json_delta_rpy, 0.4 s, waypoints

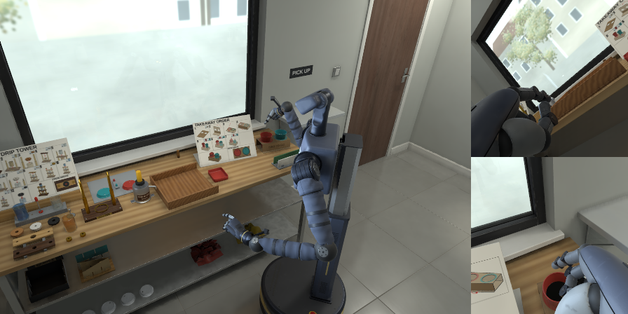R 408 -574 1102, 62 4 -78, 5 -100 -1, 67, tips 15 -9 124, 15 103 125, 6 43 74, -10 41 66, -21 39 60. L 417 264 863, 67 -33 -66, -56 36 -75, 0, tips 33 -78 94, 28 -110 121, 6 -40 64, -10 -37 59, -22 -38 54. Base. Camera 14 1469 2041, 25 -82 -51, -96 -29 1

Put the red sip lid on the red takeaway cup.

{"right": {"position": {"x": 41.4, "y": 79.6, "z": 4.7}, "rotation": {"roll": -0.8, "pitch": 0.7, "yaw": 9.4}, "thumb": {"thumb_x": 0.0, "thumb_y": 0.0, "thumb_z": 0.3}, "middle": {"middle_x": 0.2, "middle_y": -0.1, "middle_z": 0.6}, "ring": {"ring_x": -0.1, "ring_y": 0.1, "ring_z": -0.1}, "little": {"little_x": 0.3, "little_y": -0.1, "little_z": 0.7}}, "left": {"position": {"x": 0.2, "y": -0.1, "z": 0.0}, "thumb": {"thumb_x": 0.0, "thumb_y": 0.5, "thumb_z": 0.5}, "index": {"index_x": 0.0, "index_y": -0.5, "index_z": -0.4}, "middle": {"middle_x": 0.0, "middle_y": 0.0, "middle_z": -0.1}, "ring": {"ring_x": -0.1, "ring_y": -0.3, "ring_z": -0.3}, "little": {"little_x": 0.2, "little_y": 0.0, "little_z": 0.0}}, "base": {"forward": 0.2, "left": 0.0, "turn_left": 0.0}}
